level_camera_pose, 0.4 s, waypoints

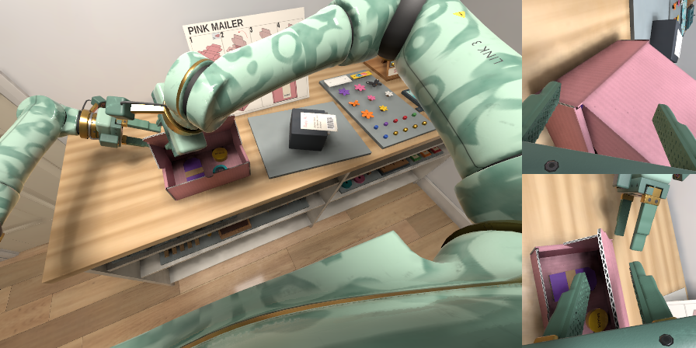R -196 299 293, -60 71 37, -30 -63 72, 40. L -305 409 391, 83 52 21, 56 -81 -18, 90. Base. Camera 523, 0 84 54, 100 0 0
R451575323440571537470437572040 L424602348583552521556419482090 B500500500

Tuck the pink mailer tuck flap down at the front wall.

R451575323440571537470437572005 L430605350583552521556419483090
